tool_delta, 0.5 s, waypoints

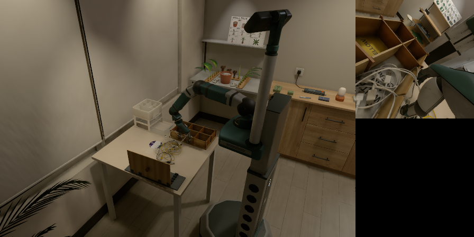R 44 1102 1565, -14 99 -7, 86 8 -51, 64, tips 15 7 124, 24 86 126, 6 86 125. Base. Camera 1151, 0 51 86, 100 0 0

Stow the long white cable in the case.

R502501513500500500499t500500500i500500500m500500500 B500500500
